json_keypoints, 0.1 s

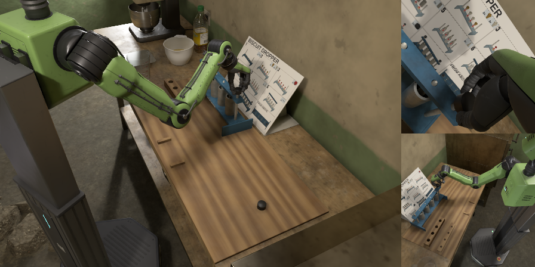R 602 -315 221, -11 -16 -98, 96 -26 -6, 25, tips 14 26 124, 23 67 125, 6 66 124, -10 40 63. Base. Camera -378 -855 969, 60 45 -66, 60 -80 0
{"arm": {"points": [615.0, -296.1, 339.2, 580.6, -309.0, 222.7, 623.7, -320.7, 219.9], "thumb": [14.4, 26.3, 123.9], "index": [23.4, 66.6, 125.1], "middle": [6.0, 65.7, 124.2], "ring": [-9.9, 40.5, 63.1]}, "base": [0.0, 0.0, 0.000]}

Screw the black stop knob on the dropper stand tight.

{"arm": {"points": [602.7, -326.6, 341.9, 589.5, -305.7, 223.5, 612.5, -324.6, 221.4], "thumb": [17.3, 44.6, 118.6], "index": [22.4, 56.7, 123.1], "middle": [6.1, 56.8, 122.3], "ring": [-9.9, 40.5, 61.2]}}
